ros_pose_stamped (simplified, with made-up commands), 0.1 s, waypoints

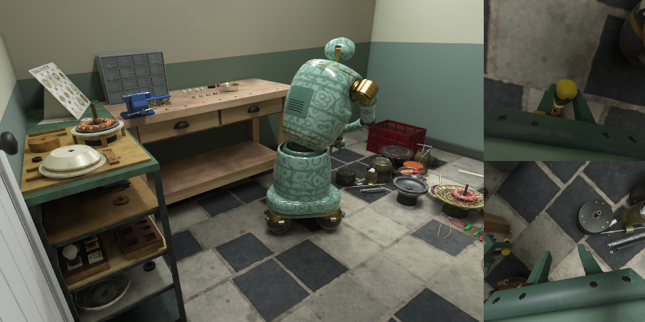R 484 158 321, 16 26 -95, 85 -53 0, 51. L 274 331 128, 0 -15 -99, -100 -2 1, 32. Base. Camera -1197 -1228 1237, 48 77 -42, 84 -54 -5
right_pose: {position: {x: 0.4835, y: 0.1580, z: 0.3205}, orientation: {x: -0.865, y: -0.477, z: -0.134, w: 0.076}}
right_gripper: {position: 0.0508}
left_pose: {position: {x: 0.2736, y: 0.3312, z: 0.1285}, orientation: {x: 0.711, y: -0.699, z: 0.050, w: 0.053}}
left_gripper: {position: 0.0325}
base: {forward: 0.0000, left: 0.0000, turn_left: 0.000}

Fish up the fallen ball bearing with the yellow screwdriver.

right_pose: {position: {x: 0.4835, y: 0.1580, z: 0.3206}, orientation: {x: -0.865, y: -0.477, z: -0.134, w: 0.076}}
left_pose: {position: {x: 0.2741, y: 0.3281, z: 0.1266}, orientation: {x: 0.711, y: -0.700, z: 0.048, w: 0.049}}
left_gripper: {position: 0.0228}
base: {forward: -0.0002, left: 0.0001, turn_left: 0.001}
